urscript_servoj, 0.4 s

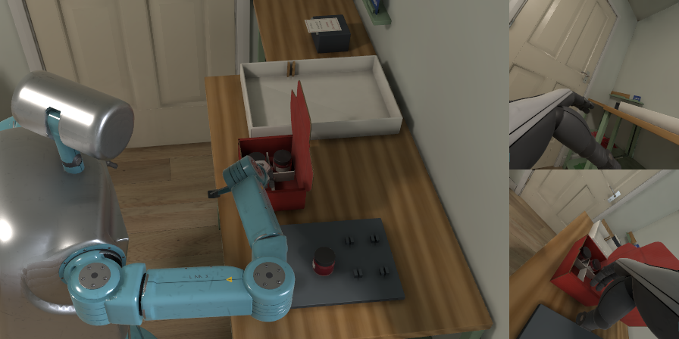R joints 101 24 -89 109 58 -60 26, 528 17 911, 26 -9 -96, 47 88 5, 55, tips 15 12 125, 21 81 126, 4 82 126. L joints -50 21 19 95 35 53 68, 229 480 748, 95 -25 -21, -32 -85 -42, 96, tips 15 12 123, 21 -106 124, 4 -106 125. Torso joints 205. Base. Camera 138 -880 2049, 25 63 -73, 93 -36 1
servoj([1.7704, 0.4261, -1.5613, 1.9046, 1.0064, -1.0498, 0.4578]) # right
rq_move(110) # right
set_thumb([0.015, 0.012, 0.125]) # right
set_index([0.021, 0.081, 0.126]) # right
set_middle([0.004, 0.082, 0.126]) # right
servoj([-0.8810, 0.3711, 0.3402, 1.6647, 0.6132, 0.9294, 1.1827]) # left
rq_move(0) # left
set_thumb([0.015, 0.012, 0.123]) # left
set_index([0.021, -0.106, 0.124]) # left
set_middle([0.004, -0.106, 0.125]) # left
set_torso([0.205])
set_base([0.000, 0.000, 0.0000])

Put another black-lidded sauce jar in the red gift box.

servoj([1.7826, 0.7214, -1.5711, 2.1332, 1.0560, -1.0989, 0.4323]) # right
set_index([0.021, 0.082, 0.126]) # right
servoj([-0.8842, 0.3701, 0.3426, 1.6707, 0.6145, 0.9275, 1.1821]) # left
set_torso([0.204])
set_base([0.000, 0.000, -0.0001])
